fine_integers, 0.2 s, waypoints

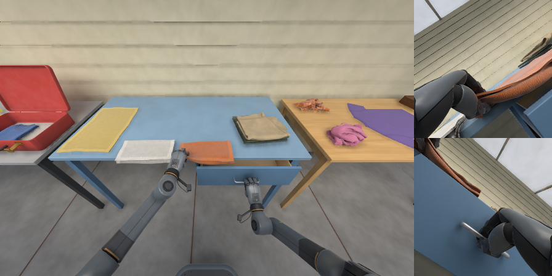R 542 -221 698, 88 3 -48, 48 1 88, 0, tips 16 39 122, 24 51 124, 6 48 123, -13 54 120. L 608 111 842, 75 -15 -65, -64 11 -76, 6, tips 16 -33 125, 24 -55 126, 6 -56 126, -13 -50 122. Base. Head 0 43. Camera 135 -1 1418, 73 0 -68, 0 -100 0
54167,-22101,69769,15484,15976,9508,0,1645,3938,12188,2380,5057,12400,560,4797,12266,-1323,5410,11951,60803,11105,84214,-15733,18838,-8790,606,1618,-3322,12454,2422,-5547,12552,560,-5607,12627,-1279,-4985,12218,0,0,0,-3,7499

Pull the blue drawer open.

52030,-22106,70042,15453,15967,9507,0,1965,6221,11163,2231,3624,11681,560,4212,11890,-1358,5336,11918,60688,11138,84296,-15724,18833,-8802,0,2025,-6583,11069,2228,-3720,11767,560,-4364,12079,-1274,-4857,12128,9,0,2,-6,7501
